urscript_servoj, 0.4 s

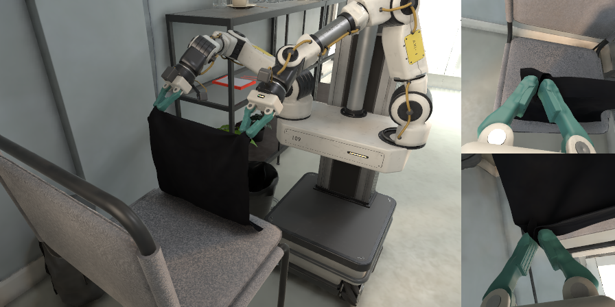R joints 99 70 108 118 82 -55 -134, 499 -364 768, 76 -16 -63, 21 98 0, 2. L joints -82 15 -47 106 -40 24 65, 498 -84 767, 77 -9 -63, -11 -99 0, 2. Torso joints 292. Camera 1052 268 1075, -71 -51 -49, -58 81 -2
servoj([1.7203, 1.2155, 1.8867, 2.0647, 1.4365, -0.9673, -2.3433]) # right
rq_move(249) # right
servoj([-1.4339, 0.2604, -0.8202, 1.8581, -0.6984, 0.4190, 1.1389]) # left
rq_move(249) # left
set_torso([0.292])

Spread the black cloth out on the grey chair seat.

servoj([1.4718, 1.2729, 1.6341, 1.9037, 1.1559, -0.8385, -2.1975]) # right
rq_move(255) # right
servoj([-1.1109, 0.5440, -0.6686, 1.7239, -0.5621, 0.1225, 1.0175]) # left
rq_move(253) # left
